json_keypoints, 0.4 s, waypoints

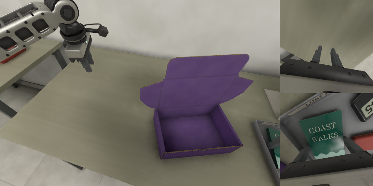R 260 -545 18, 1 0 -100, -38 -93 0, 104. L 523 195 201, 17 0 -99, -99 0 -17, 30. Base. Head 0 50. Camera 117 0 516, 65 0 -76, 0 -100 0
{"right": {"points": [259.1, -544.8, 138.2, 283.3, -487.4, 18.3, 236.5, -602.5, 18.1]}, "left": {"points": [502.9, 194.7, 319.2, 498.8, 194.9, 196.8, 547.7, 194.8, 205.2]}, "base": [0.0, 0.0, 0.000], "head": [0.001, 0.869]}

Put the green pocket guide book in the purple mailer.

{"right": {"points": [259.4, -539.2, 160.2, 281.4, -486.9, 40.1, 236.7, -591.8, 40.3]}, "base": [-0.3, 0.0, 0.000]}
